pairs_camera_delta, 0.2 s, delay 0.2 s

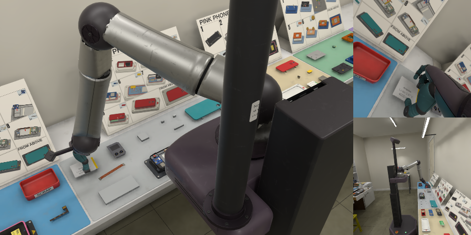R -318 155 1165, 1 74 67, -50 -58 65, 37, tips 15 11 112, 15 82 113, 7 44 74, -10 40 66, -21 39 59. Base. Camera 904, -2 -75 -66

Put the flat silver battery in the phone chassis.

position x=+1 y=+12 z=+8 rotation rx=+0.0 ry=-0.6 rz=-0.7 grip=-1 thumb thumb_x=+0 thumb_y=+0 thumb_z=+0 index index_x=+0 index_y=+0 index_z=+0 middle middle_x=+0 middle_y=+0 middle_z=-1 ring ring_x=+0 ring_y=+0 ring_z=+0 little little_x=+0 little_y=+0 little_z=+0 | base forward=+0 left=+0 turn_left=+0.0
